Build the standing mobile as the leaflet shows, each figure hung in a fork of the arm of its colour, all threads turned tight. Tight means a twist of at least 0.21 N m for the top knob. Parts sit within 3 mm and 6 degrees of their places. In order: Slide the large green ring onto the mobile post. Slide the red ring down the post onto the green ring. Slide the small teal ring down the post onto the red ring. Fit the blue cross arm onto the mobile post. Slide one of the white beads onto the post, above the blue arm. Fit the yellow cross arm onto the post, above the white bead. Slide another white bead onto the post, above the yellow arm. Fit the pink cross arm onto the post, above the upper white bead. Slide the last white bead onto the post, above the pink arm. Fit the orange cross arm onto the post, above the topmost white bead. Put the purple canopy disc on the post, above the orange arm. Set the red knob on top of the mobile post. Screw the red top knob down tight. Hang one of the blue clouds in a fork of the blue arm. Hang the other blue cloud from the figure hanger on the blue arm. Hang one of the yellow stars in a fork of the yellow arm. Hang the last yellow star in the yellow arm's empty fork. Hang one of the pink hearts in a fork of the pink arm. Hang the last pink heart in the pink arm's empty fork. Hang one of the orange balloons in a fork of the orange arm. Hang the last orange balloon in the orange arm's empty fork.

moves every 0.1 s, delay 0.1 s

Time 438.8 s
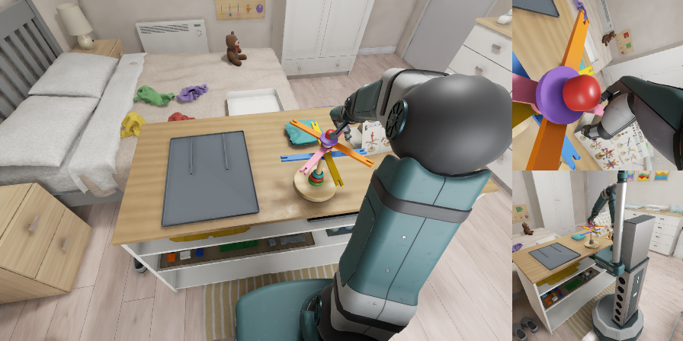C550 R576634403541591512472500596033t515514624i515581625m506543575e549540295 E494550

R503500499
R503500498500501500500i500497500
hold
hold
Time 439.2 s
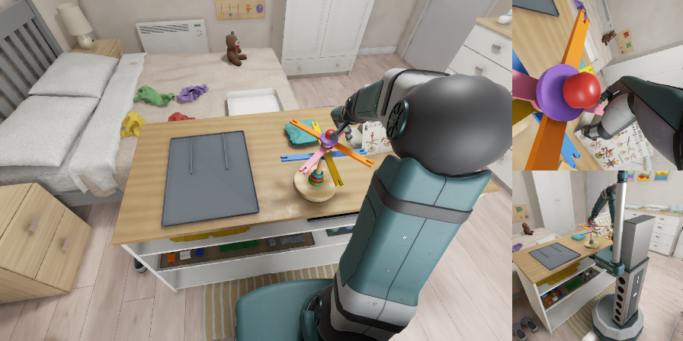C550 R577634403541591512473500596034t515514624i515581625m506543575e549540295 E495550

R500500501500500500500
R498500502i500496500
R497500503500499500500
R497500503
R498500502
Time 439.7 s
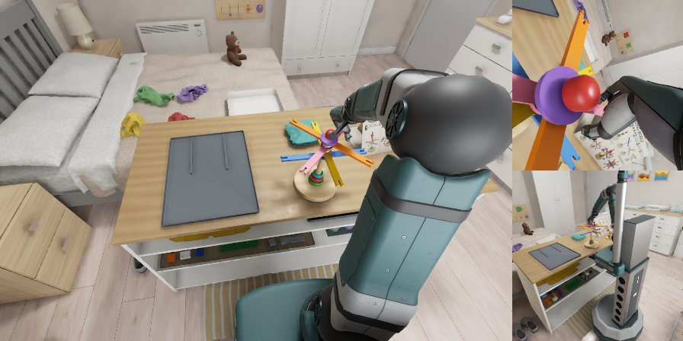C550 R576634403541591512472500596033t515514624i515580626m506543575e549541296 E494550

hold
R499500500
hold
Ri500500499
Ri500501500
Ri500502500
hold
